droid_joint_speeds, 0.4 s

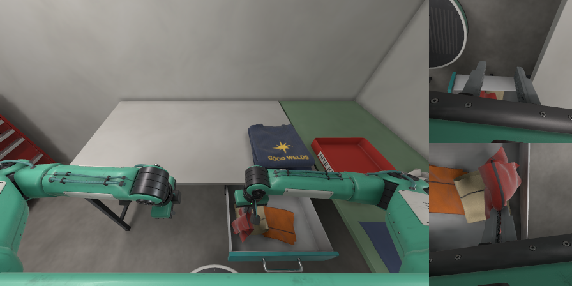R joints 59 41 -89 126 60 -88 80, 391 -128 841, -1 0 -100, -8 100 1, 4. L joints 66 45 -86 142 57 -95 6, 368 145 937, 20 -2 -98, 98 1 20, 44. Torso joints 677. Base. Head 0 45. Camera 136 0 1470, 71 0 -71, 0 -100 0

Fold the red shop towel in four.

[-0.11, 0.03, -0.04, -0.07, -0.13, 0.17, -0.09, 0.94, 0.00, 0.00, 0.00, 0.00, 0.00, 0.00, 0.00, 0.60, 0.000, 0.000, 0.000, 0.000, 0.00, 0.00]
